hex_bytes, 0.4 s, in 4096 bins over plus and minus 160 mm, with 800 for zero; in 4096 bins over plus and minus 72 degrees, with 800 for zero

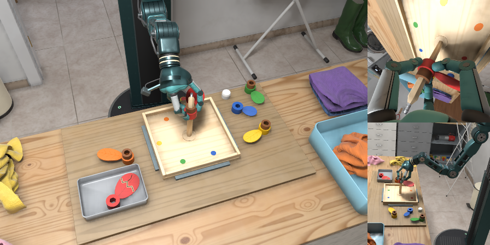R 33 810 684, 37 89 -28, 26 19 95, 31, tips 0 -24 152, 14 8 137, -26 15 155. Camera 966, 2 78 62, 100 -3 0

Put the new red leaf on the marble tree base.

933887A7D800800800E44800800800800800800800800800
